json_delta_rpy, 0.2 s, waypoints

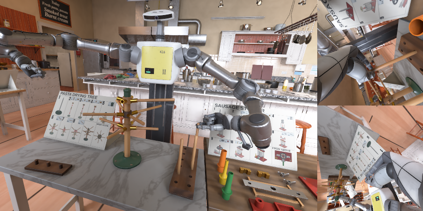R 487 -550 380, 6 99 -14, -50 -9 -86, 0, tips 17 40 134, 20 53 135, 7 47 74, -11 45 66. L 472 307 202, 7 -96 -26, 100 7 0, 0, tips 17 -41 134, 18 -63 135, 7 -48 68, -11 -47 60. Base. Camera 1145 251 471, -94 -20 -27, -23 97 6

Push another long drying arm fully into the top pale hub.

{"right": {"position": {"x": -0.1, "y": -0.1, "z": 0.0}, "thumb": {"thumb_x": 1.0, "thumb_y": 3.2, "thumb_z": -0.9}, "index": {"index_x": -0.3, "index_y": 2.9, "index_z": -0.1}, "middle": {"middle_x": 0.0, "middle_y": 0.0, "middle_z": 0.4}, "ring": {"ring_x": 0.0, "ring_y": 0.0, "ring_z": -0.1}}, "left": {"position": {"x": -1.8, "y": -5.1, "z": 31.2}, "rotation": {"roll": 0.9, "pitch": -1.1, "yaw": -1.0}, "thumb": {"thumb_x": 1.2, "thumb_y": -15.4, "thumb_z": -5.2}, "index": {"index_x": 2.3, "index_y": 14.8, "index_z": -5.4}, "middle": {"middle_x": -0.1, "middle_y": 0.7, "middle_z": 0.3}, "ring": {"ring_x": 0.0, "ring_y": 0.5, "ring_z": 0.1}}}
